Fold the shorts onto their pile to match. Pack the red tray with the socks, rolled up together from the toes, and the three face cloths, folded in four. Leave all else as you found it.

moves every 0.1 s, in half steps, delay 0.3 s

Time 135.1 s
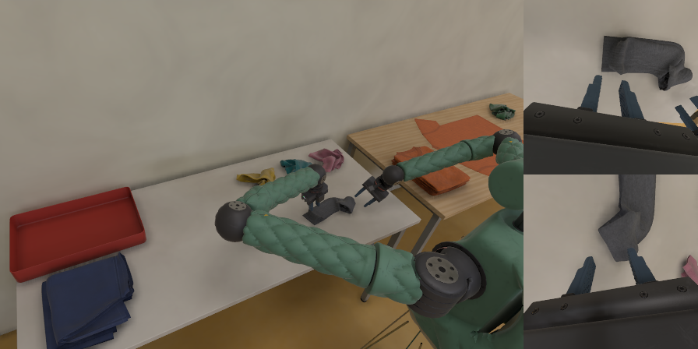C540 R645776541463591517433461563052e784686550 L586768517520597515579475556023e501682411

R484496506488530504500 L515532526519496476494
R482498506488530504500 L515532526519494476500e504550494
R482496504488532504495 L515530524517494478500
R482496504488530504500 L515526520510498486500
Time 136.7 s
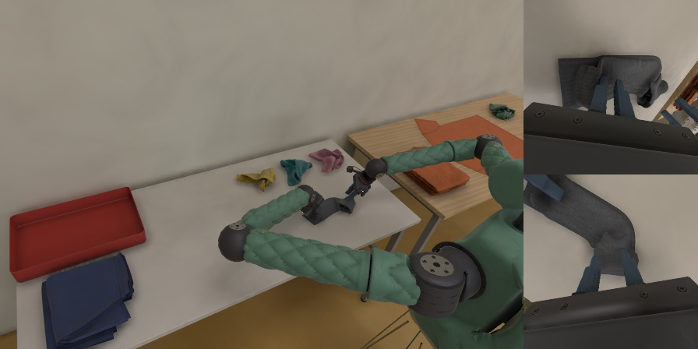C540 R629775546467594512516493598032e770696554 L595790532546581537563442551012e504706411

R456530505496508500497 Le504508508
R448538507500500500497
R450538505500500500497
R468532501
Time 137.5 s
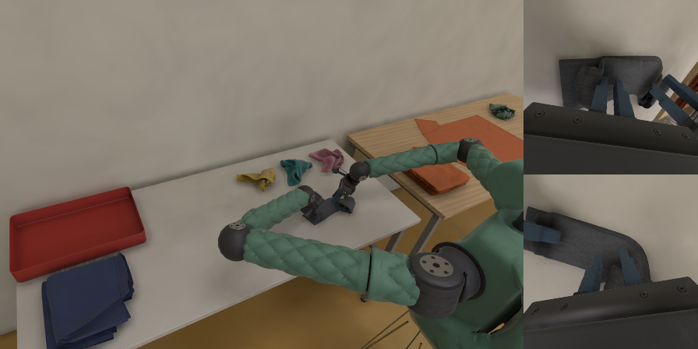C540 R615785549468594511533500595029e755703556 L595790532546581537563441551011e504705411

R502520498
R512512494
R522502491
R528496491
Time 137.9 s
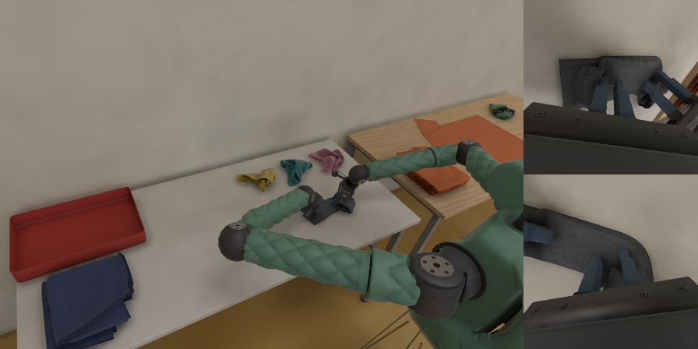C540 R615790549468594511533500595029e755706556 L595790532546581537563441551011e504706411

R530498491e518494498
R530498491e518494498
R528496489
R528498489
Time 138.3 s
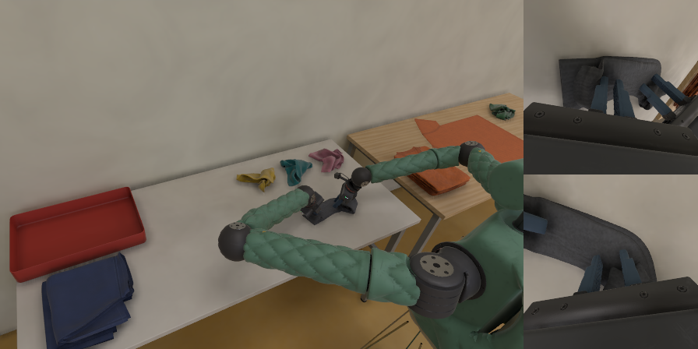C540 R619791547468594511533500595029e758707555 L595790532546581537563441551011e504706411

R528498491
R528498489
R528498489
R530498489
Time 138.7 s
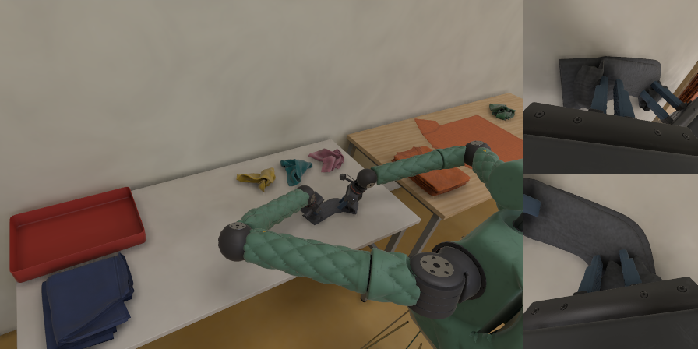C540 R625791545468594511533500595029e763706554 L595790532546581537563441551011e504706411

R528498489
R528498491
R526498491
R518498492
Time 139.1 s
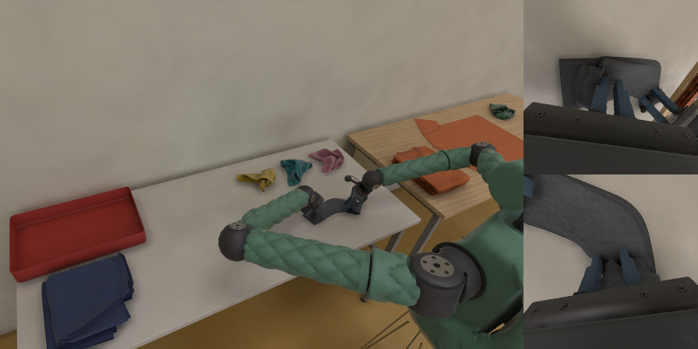C540 R631791543468594511533500595029e769706553 L595790532546581537563441551011e504706411

hold
hold
hold
hold
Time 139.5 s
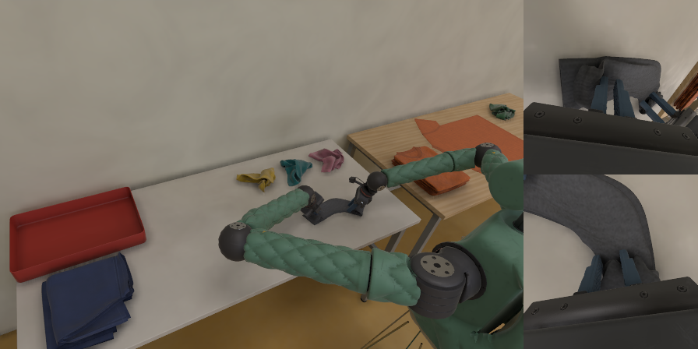C540 R635791542468594511533500595029e774706552 L595790532546581537563442551011e504706411

hold
R502498500
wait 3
R510498498502504500500
R522498497502508500500
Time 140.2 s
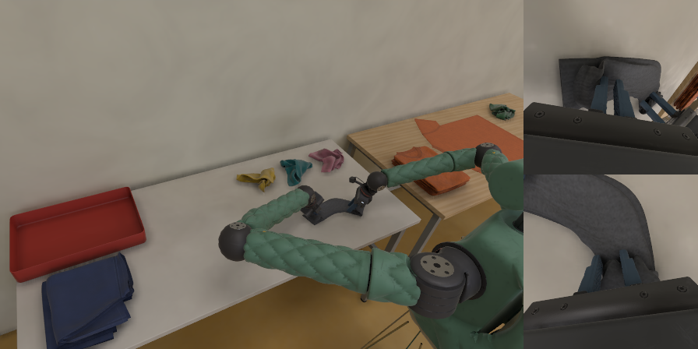C540 R635791542468594511533500595029e774706552 L595790532546581537563442551011e504706411

R528498497500510500500
R526498497500512500500
R526498497500512500500
R526498497500510500500e516496496
R528498493500506500500
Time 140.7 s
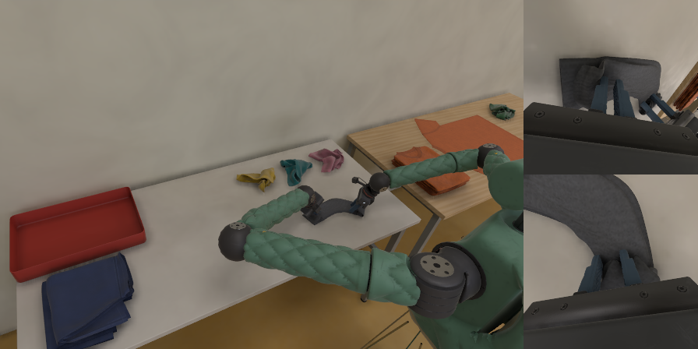C540 R639791542468594513537500593029e777706551 L595790532546581537563441551011e504706411

R526498489
R528498485
R528498485
R526498485
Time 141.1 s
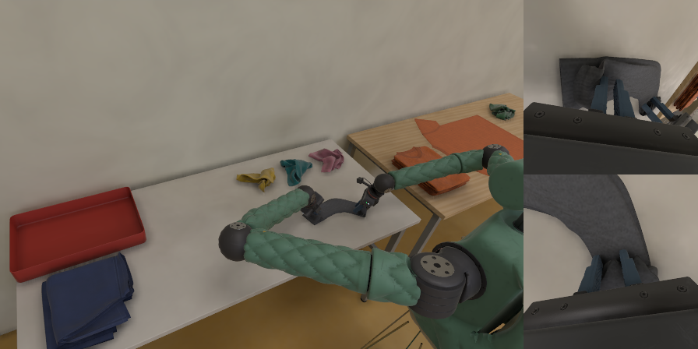C540 R644791541469594515543500590029e782705549 L595790532546581537563442551011e504706411

R526498485
R526498487
R528500487
R526498485
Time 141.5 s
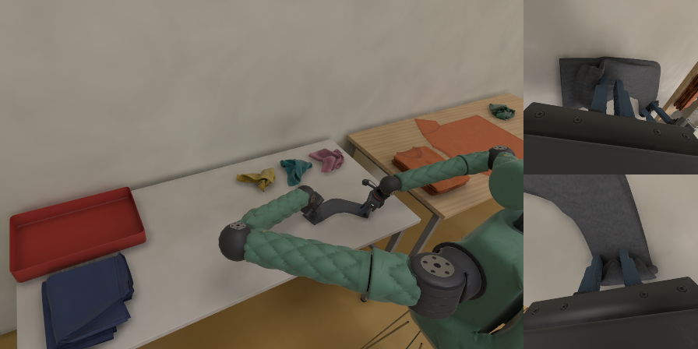C540 R650791538469594515543500590029e787705547 L595790532545581537563442551011e504706411

R528498485
R526498487
R524498487
R516498490
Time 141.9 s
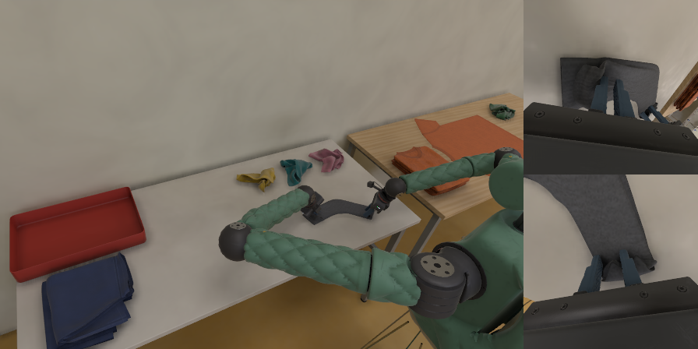C540 R656791536469594515543500590029e793705545 L595790532546581537563442551011e504706411

hold
hold
hold
R498488498498500498500 L498492494
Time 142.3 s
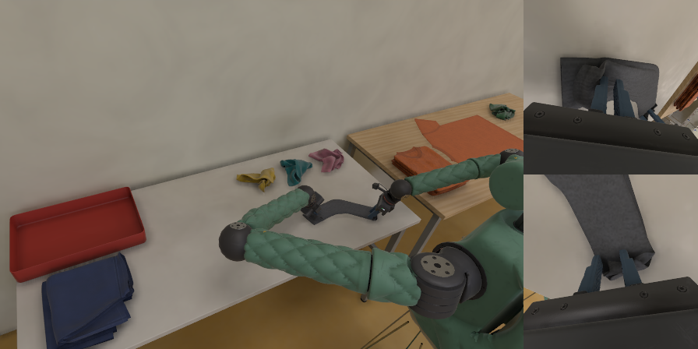C540 R660791533469594515543500590029e797705542 L595790532545581537563442551011e504706411

R496478500496500494500e480482513 L496484492
R494472500496500492500 L494476492
R494472500498500492500 L492474492
R494474500498500492500 L492474492
R494474502498498494500 L492472490500500500504
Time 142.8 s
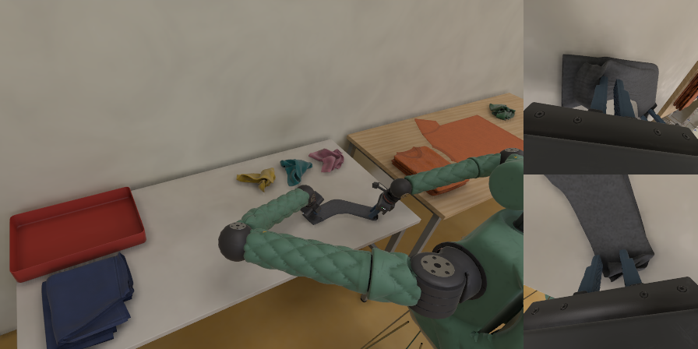C540 R660790534471595514543501590029e796703543 L595789531545581537563442551012e503705411

R498482500500486494500 L496474486498500504500
R504488498506474494503 L499476480494502510507
R506494498508468496500 L501476478492504512500
R506496498508466496500 L499476478492504512503
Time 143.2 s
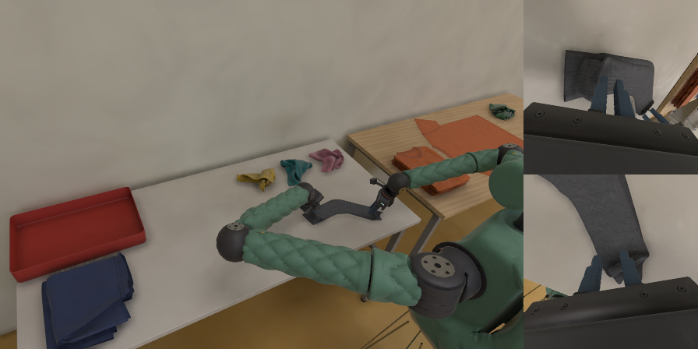C540 R659785534476596512543500590029e793700545 L593784530545581537563442551012e502703408

R506496500508466496500 L499476478492504512500e502472516
R506494498510466496500 L499478476492504512503
R506494498510466496500e490482506 L499476478492504512500
R504494498508466496500 L499476476492504512503
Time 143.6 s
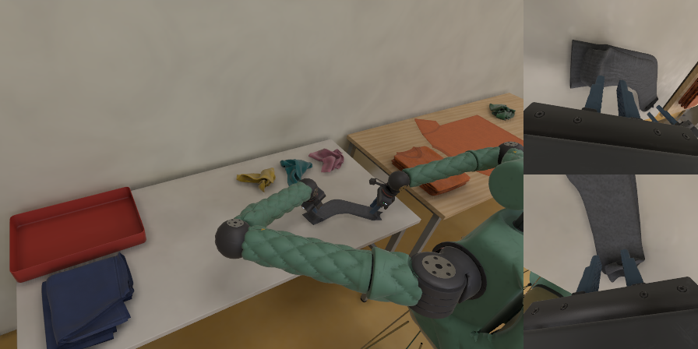C540 R660783534476597511523494597032e793698546 L593780526540586532568449553022e502698408

R504494498508466496503 L499474478492504512500
R506496498508466494500 L499476476492504512503
R506494498508466494500 L501476478492504514500
R504494498508466496500 L501478476492504514504
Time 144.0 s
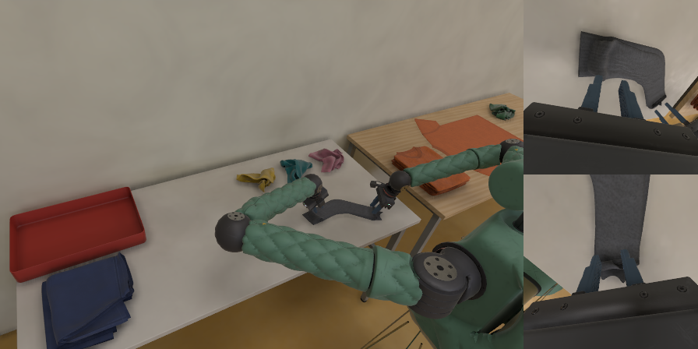C540 R660783534476596512498488599032e793694546 L592775522533591526573458553028e501692409

R506494498508466496500 L499476478492504512500
R506494498510464496500 L499476476492504512503
R504494496510466496500 L499474478492504512500
R504494496508466496503 L497474478492504512503e506474518
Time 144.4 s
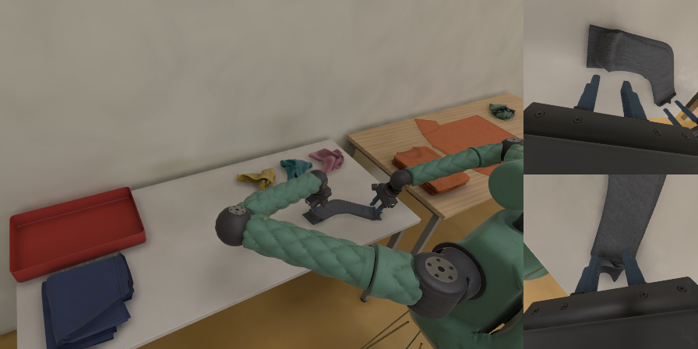C540 R662782534477597511473482595035e794692546 L592771518525595520578468553035e502687411

R504494498508466496500 L497476476490504512500
R504494500508466496500 L499476476492504512503
R506496498508466494500 L501476476492504512500
R506494498508466494500 L499474478492504512503
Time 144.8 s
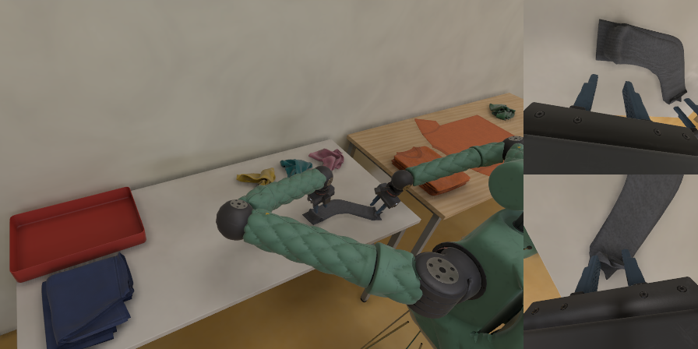C540 R663781534476597511450478584035e795690546 L591766513518598513582478553041e502681413

R504494498510466496500 L497474478492504512500
R504494498510466496500e496488504 L497476476492504512503
R504494498508466496503 L499474476492504512500
R504494496508468496500 L499476478492504512500
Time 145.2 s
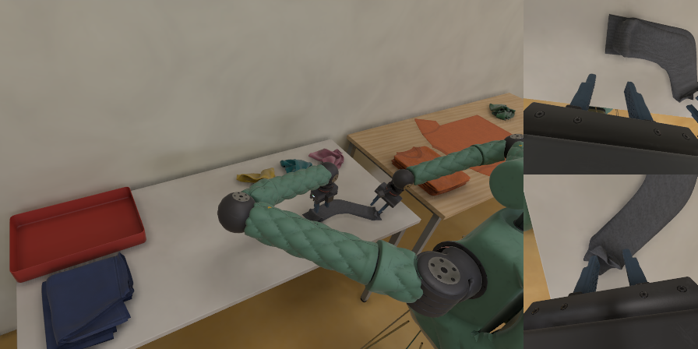C540 R664781534477597511430476567038e795688546 L591761509509599507585488551047e503676415

R504498496504480498500 L498486486494502508500
hold
hold
R498496498
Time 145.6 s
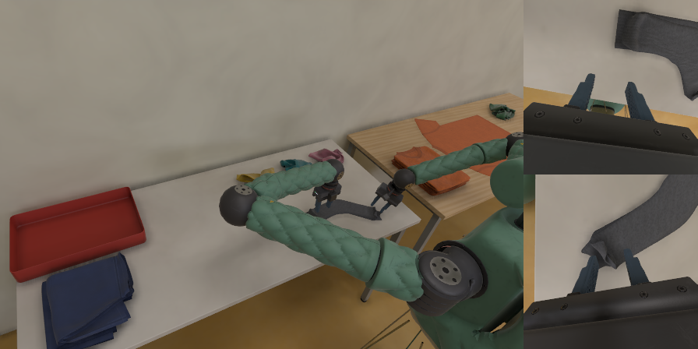C540 R665780534477597512415474546041e795685546 L591757504501600501587499549050e504671416

hold
hold
hold
hold
hold
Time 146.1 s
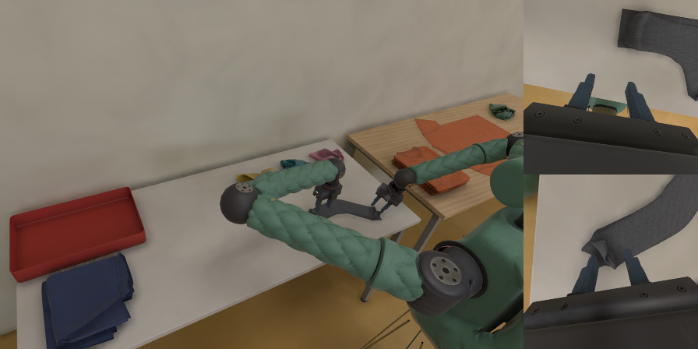C540 R665780534476597511414474544041e796685545 L590756504500600500587500549050e504670417

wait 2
R504512500500492494503
R508528502496484490504
R510534502496484490500
R510530502496486490500
R506524500496490490500
R504520500496492490500 L500496496
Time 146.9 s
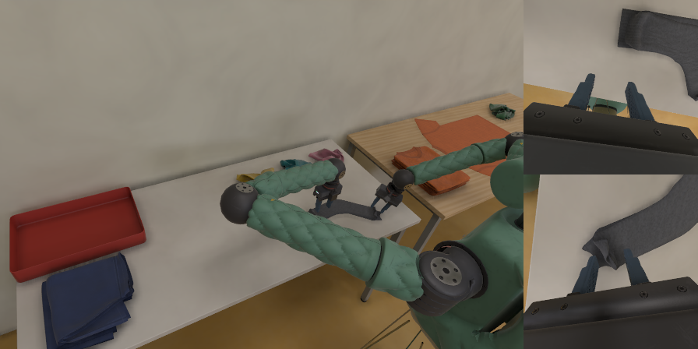C540 R666783535479597509411477539045e794686546 L590756504500600500587500549050e504670417

R502518498496496490500
R500514498498498490500
R500512498498500492500
R500510498498500492500
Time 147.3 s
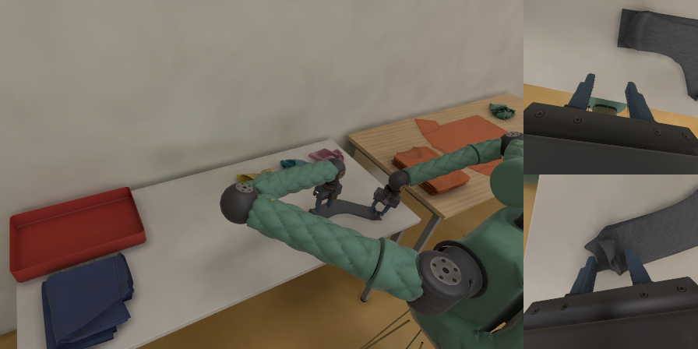C540 R667789536486599505407485532045e791687548 L590756504500600500587500549050e504670417

R498508498498500494500
R498502498498500496497
hold
R498502498500500500493
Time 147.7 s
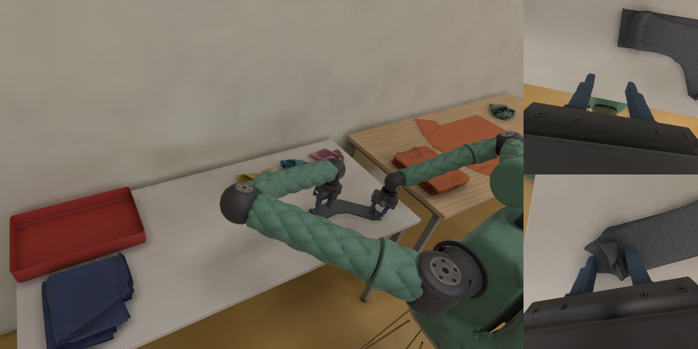C540 R667793536492600503406491532045e787687549 L590756504500600500587500549050e504670417

R496500500502500502500
R496500500502500504493
R496500500502500506500
R496500500502500504495
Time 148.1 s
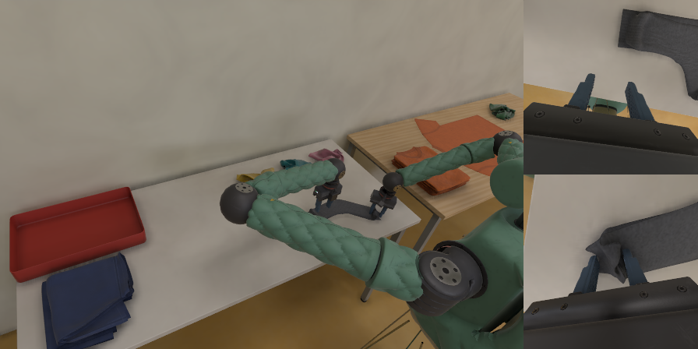C540 R667793536494600502405493532038e785687550 L590756504500600500587500549050e504670417

R494500500
R494500500500500502494e488498506
R496500500
R496500500500500502493
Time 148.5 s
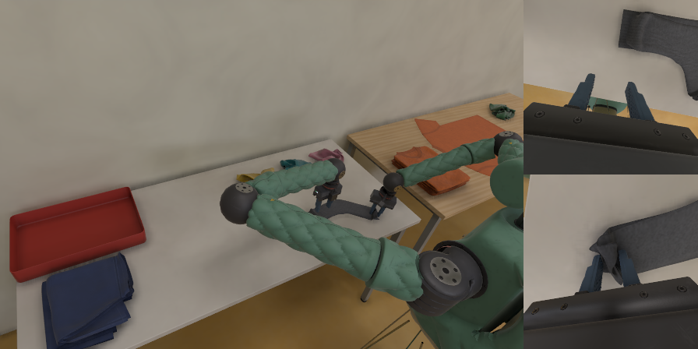C540 R666793536491600503406491532027e786688550 L590756504500600500587500549050e504670417

R494500500
R496500500500500498493
R496500500500500498493
R494502500
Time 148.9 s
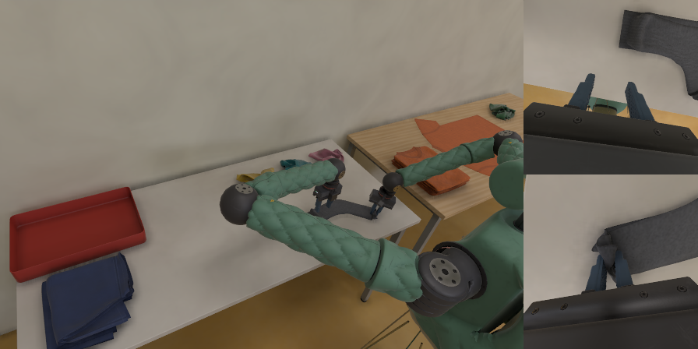C540 R665793537490599503406490532014e785687550 L590756504500600500587500549050e504671417

R494502500
R496502500500502498500
R496502500
hold
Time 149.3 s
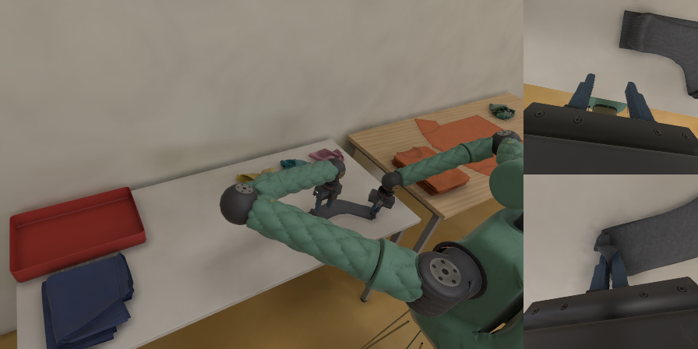C540 R664793537491600503406490532006e784687550 L590756504500600500587500549050e504671417

hold
hold
hold
hold
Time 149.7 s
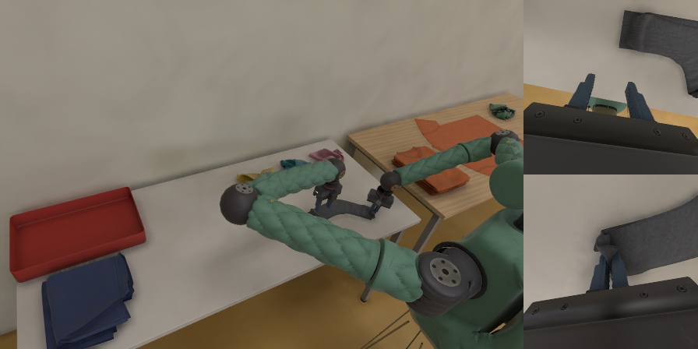C540 R663793537492600503406491532006e782687551 L590756504500600500587500549050e504671417

hold
R500492498498500492500
R498484498494500484500
R496478500493500480490
R496478500493500478500
R496480498493500476500
R494482498493498476500
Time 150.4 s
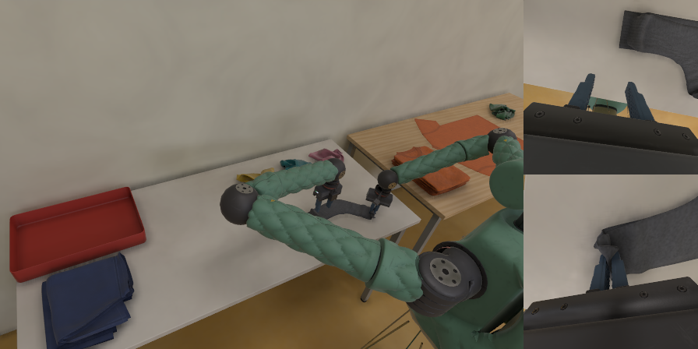C540 R663791537499600500405499532006e779686552 L590756504500600500587500549050e504671417

R494484500493498476500
R494488500493500474500
R492490502491500472500
R490490502491500472500
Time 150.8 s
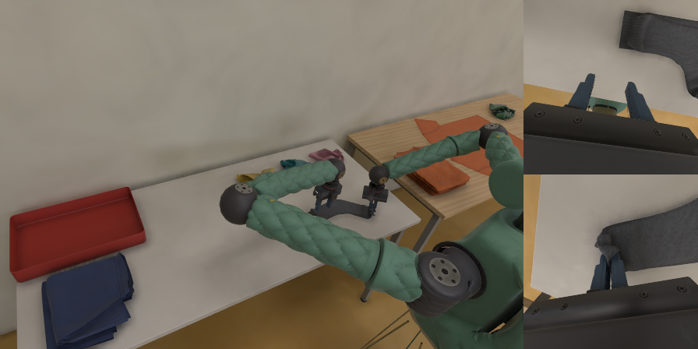C540 R662788538515599494406516531005e770683555 L590756504500600500587500549050e504671417

R488490502491500470500e414494512
R486492502491500470500e412498510
R484492504491500472500
R486496502493500474500
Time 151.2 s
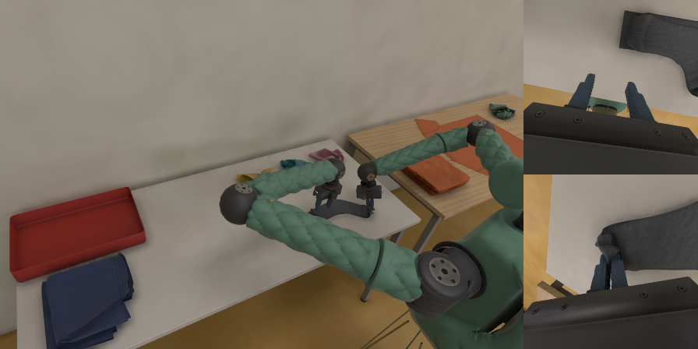C540 R660786538534593488412537530005e757681558 L590756504500600500587500549050e504670417

R486496504493500476500
R486500504493500476500
R484504504493500478500
R484506504493500480500
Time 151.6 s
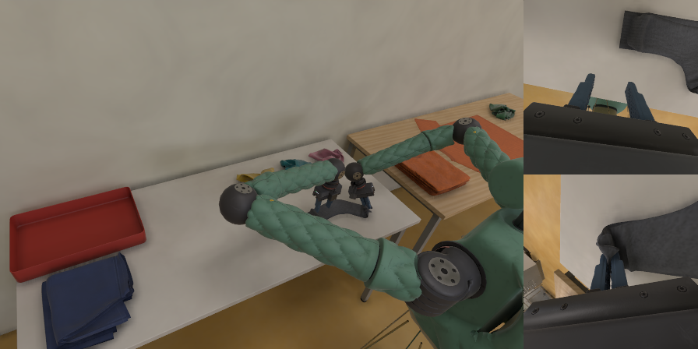C540 R657785539552583482421555527005e742680559 L590756504500600500587500549050e504670417

R484508506495498480500
R484508506494498482500
R486506504496500486500
R490504502496500490507
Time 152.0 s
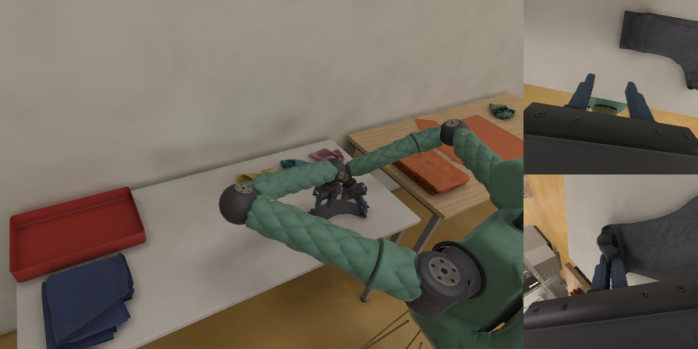C540 R653786540565573477431568523005e729683559 L590756504500600500587500549050e504670417

R496502502498500492500
R500500500498500496510
R504496500500500498504
R506494498500500500500
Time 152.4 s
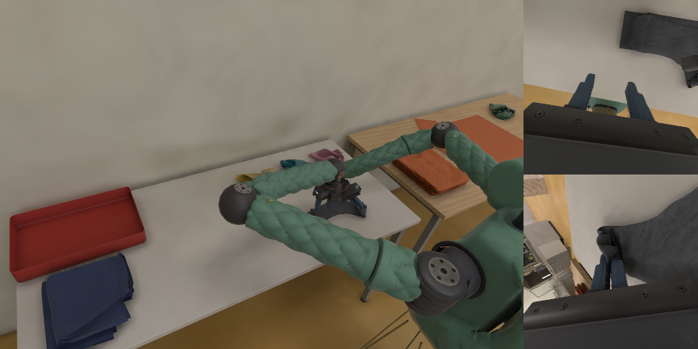C540 R650788541572565476438576521005e720687558 L590756504500600500587500549050e504670417

R508492496
R506490498500500502511
R502488500e490498498
R494484502502500502514e484496498
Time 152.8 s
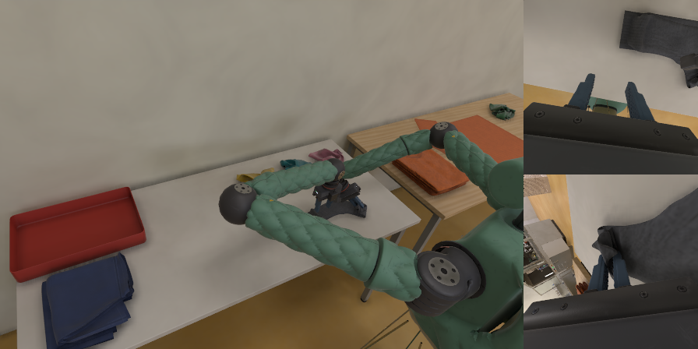C540 R650788541573564475439577521009e719687558 L590756504500600500587500549050e504670417

R486478504502500506500e486492500
R482478506504500510500
R482472506506500514500
R488470504506500518503
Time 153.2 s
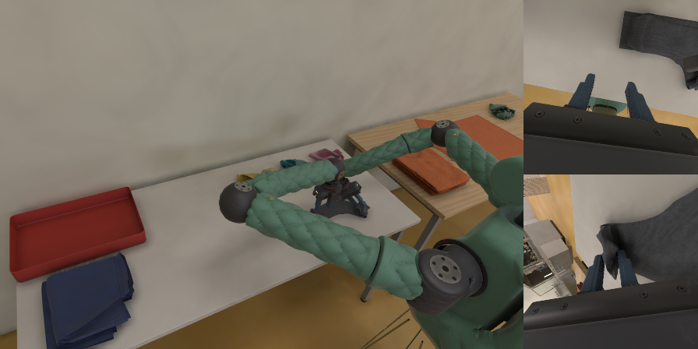C540 R649785542572565476438576521023e720685558 L590756504500600500587500549050e504669417

R500478500507500522500
R508482498509500526500
R514482496509500530500
R516484494511500534503
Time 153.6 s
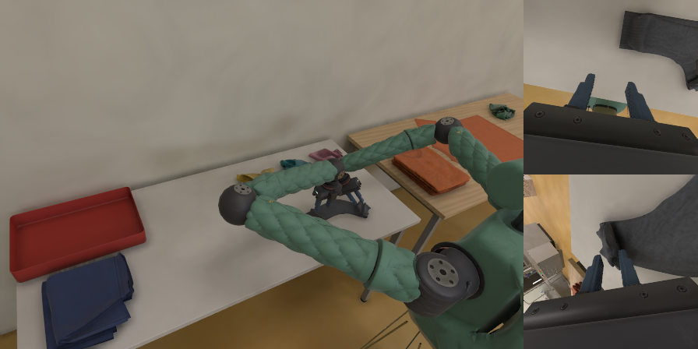C540 R646781543564574478430568524026e722681558 L590756504500600500587500549050e504671417

R518488494511500536500e574490502
R518490494511500536500
R518492494511502534500
R520496493511502532503
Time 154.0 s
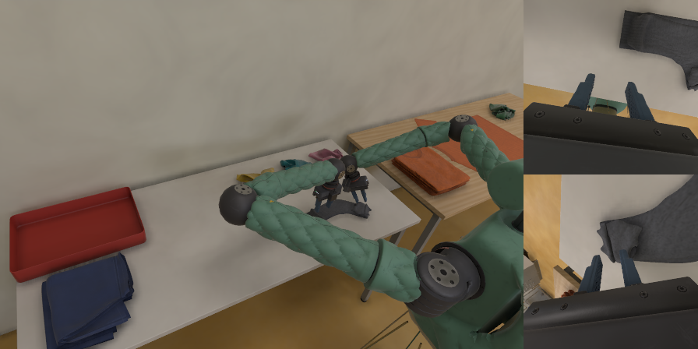C540 R648778542546588485417548528029e736678559 L590756504500600500587500549050e504671417

R518494492509500532500
R516498492509500530500
R516502492509500526500
R516502492509500526503
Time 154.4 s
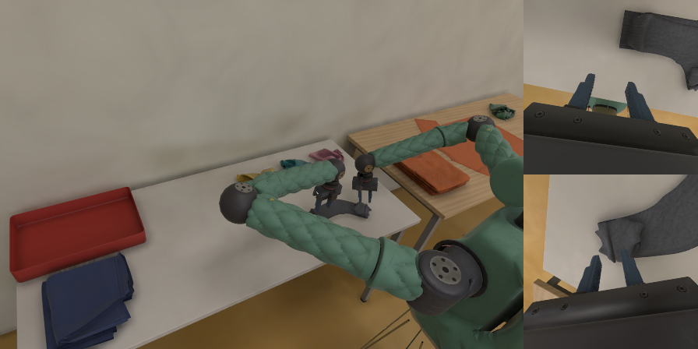C540 R652776541523597492408524532032e754676558 L590756504500600500587500549050e504670417

R518506492507500526500
R518508492507500524500
R518510492507500524500
R516510492507500522500e542514485
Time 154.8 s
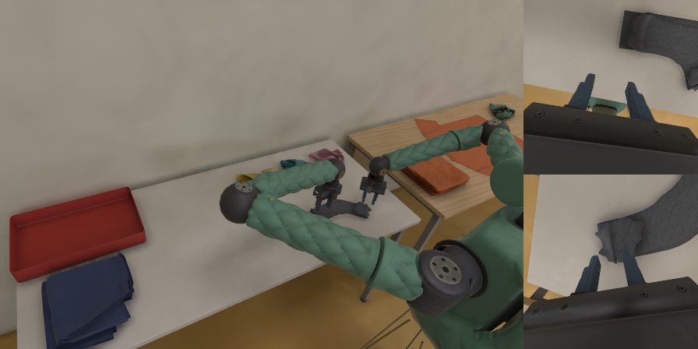C540 R655777540503600499405503532035e769678555 L590756504500600500587500549050e504670417

R510506494e524508493
R504500498502500504500
hold
hold
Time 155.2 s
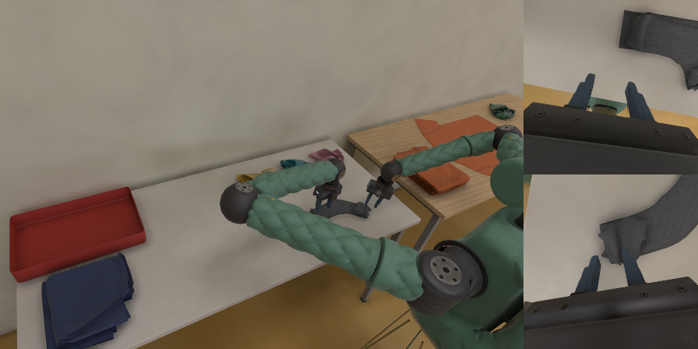C540 R658780539489599504406488532035e782681551 L590756504500600500587500549050e504670417

R494516498500500500505
R490532500500500500507
R490536502
R492530502
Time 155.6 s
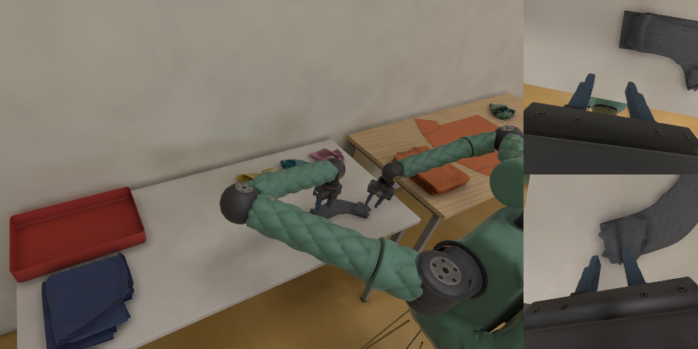C540 R659780539487599504406486532035e784681551 L590756504500600500587500549050e504670417

R496526500
R498520498
R498518498500500498500
R498516498500500496500
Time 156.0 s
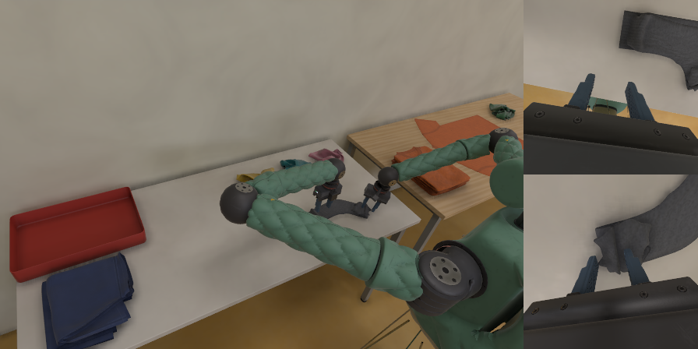C540 R657787539487599504406486532042e780685552 L590756504500600500587500549050e504670417

R498512498498500496500
R500506498
R500502498
R500502498502500500495
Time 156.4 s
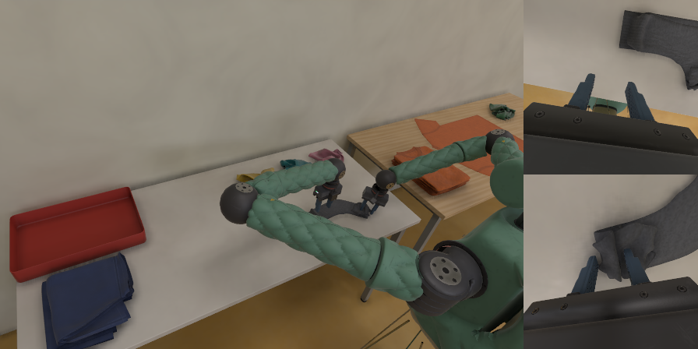C540 R656792539489599504406488532042e778688552 L590756504500600500587500549050e504670417

R498500500502500502500
R496500500502500504489
R494500500e492500504
R494500500502500504484
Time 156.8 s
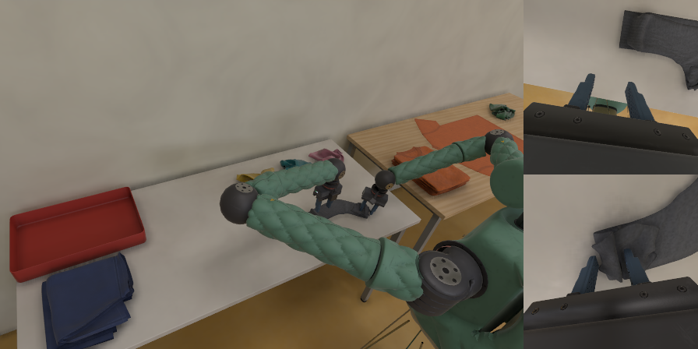C540 R656793539489599504406488532042e777688553 L590756504500600500587500549050e504670417

R494500500
R498500500500500502495
R496500500
R498500498500500500490
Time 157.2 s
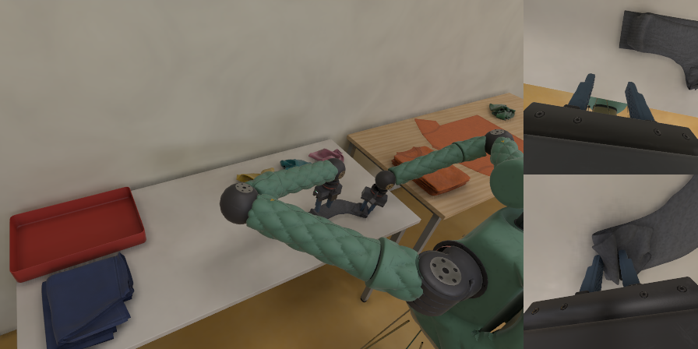C540 R655793540485599505406485532026e778688553 L590756504500600500587500549050e504670417

R498500498500500500490
R498502500500500500496
R498502500
R498502498
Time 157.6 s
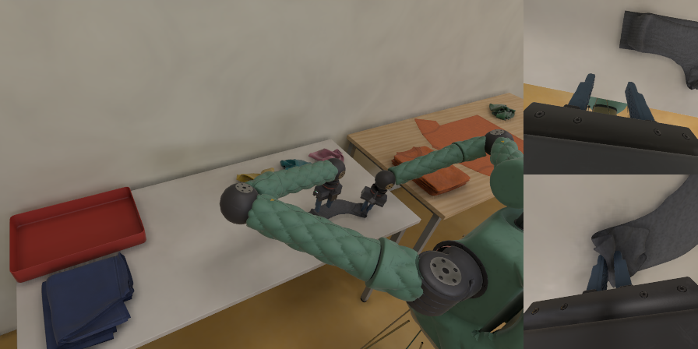C540 R654792540485599505407484532012e778688553 L590756504500600500587500549050e504670417

R498502498
R496502500
hold
hold
